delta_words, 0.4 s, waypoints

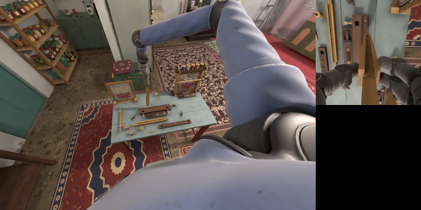R -93 627 690, 4 100 2, -16 -1 99, 27, tips 0 -25 176, 15 24 178, -15 24 177. Base. Head -23 53. Camera 997, 0 81 59, 100 0 0

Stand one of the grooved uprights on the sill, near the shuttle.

R right 163 up 11 near 15 ccw 2 tipright 2 close 15t500513495i500489497m500491497 B500500500 E500500
